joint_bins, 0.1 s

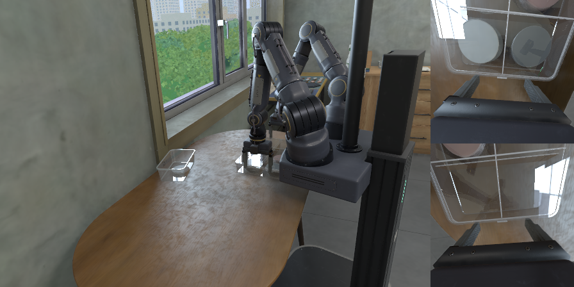R joints 15 42 2 119 -62 25 -57, 385 -267 810, 2 -3 -100, 98 21 2, 101. L joints -44 58 -27 129 37 7 -88, 312 83 805, 2 0 -100, -98 -21 -2, 100. Torso joints 549. Base. Camera -333 1101 1398, 61 -70 -37, -77 -63 -6

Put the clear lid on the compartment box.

129 129 129 126 129 129 126 233 127 129 127 126 128 130 129 232 128 128 128 128
